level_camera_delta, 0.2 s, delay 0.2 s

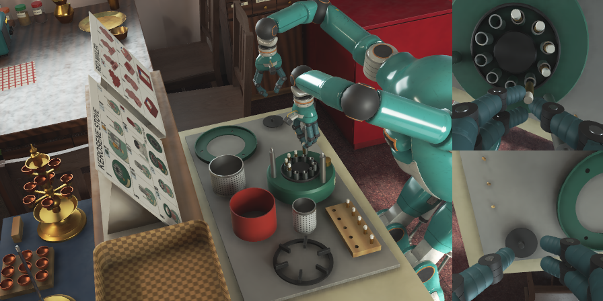R 44 1045 1731, -1 100 0, -98 0 -19, 25, tips 0 -22 146, 12 20 147, -12 20 147. L 138 1092 1473, 1 100 -1, -59 1 80, 1, tips 0 10 145, 12 -10 147, -12 -6 145. Base. Camera 1245, -6 60 80, 99 11 0

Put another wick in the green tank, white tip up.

R500500500500500500501t500500500i500500500m500500500 L500507500500500500499t500496499i500505499m500500500 B500500500
